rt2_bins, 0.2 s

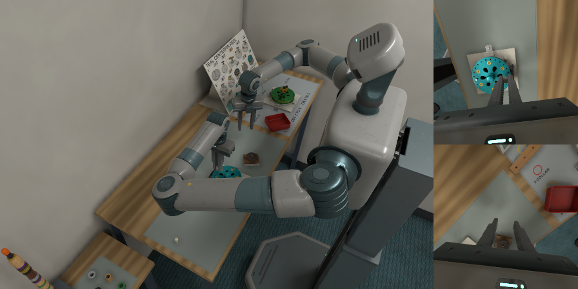R 493 -243 104, 0 0 -100, -79 -61 0, 45. L 496 19 90, 0 0 -100, 100 0 0, 12. Base. Camera 84 754 1139, 33 -59 -73, -87 -49 -1

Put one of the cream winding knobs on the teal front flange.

0 128 129 128 128 128 128 166 128 130 128 128 128 128 255 128 128 128
